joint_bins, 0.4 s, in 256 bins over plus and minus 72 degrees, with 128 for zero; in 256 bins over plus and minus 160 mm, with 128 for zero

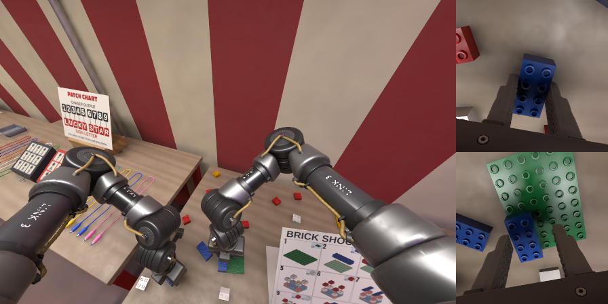R joints 85 -5 -115 119 -70 -17 46, 315 -21 55, 1 0 -100, -24 -97 0, 46. L joints 82 14 -127 134 -65 -32 -11, 286 163 26, 0 0 -100, -59 -81 1, 30. Torso joints 764. Base. Head -6 40. Camera 135 -7 689, 76 -8 -64, -10 -99 0

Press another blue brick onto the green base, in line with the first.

136 152 124 133 135 131 138 107 138 114 139 119 126 148 152 0 130 128 128 128 128 128
